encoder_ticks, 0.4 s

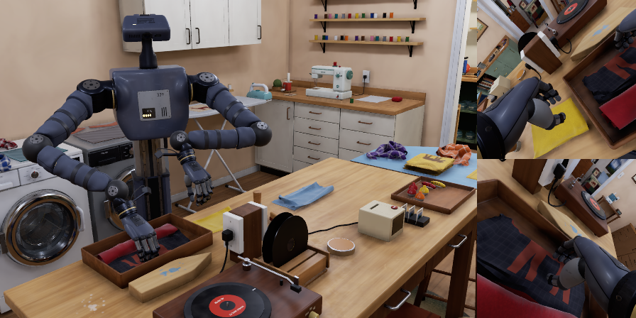R joints 62 41 -93 89 43 -37 41, 576 -142 23, 1 1 -100, 88 48 2, 36, tips 15 21 125, 21 73 125, 4 73 125, -13 73 122, -28 75 109. L joints 60 26 -90 122 26 -107 108, 428 64 117, 0 0 -100, -94 -33 0, 27, tips 15 -26 125, 21 -67 125, 4 -68 125, -12 -68 122, -27 -71 110. Torso joints 816. Base. Camera 1865 -320 734, -89 34 -30, 36 93 -2
2758,2513,987,3066,2533,1632,2516,36,15,21,125,21,73,125,4,73,125,-13,73,122,-28,75,109,2733,2348,1029,3439,2340,830,3276,27,15,-26,125,21,-67,125,4,-68,125,-12,-68,122,-27,-71,110,816,0,0,2048

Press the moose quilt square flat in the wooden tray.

2751,2511,988,3060,2527,1638,2517,36,15,22,124,21,72,125,4,73,125,-13,73,122,-28,75,109,2733,2348,1029,3437,2341,831,3275,27,15,-26,125,21,-68,125,4,-68,125,-12,-68,122,-27,-71,110,816,0,0,2048
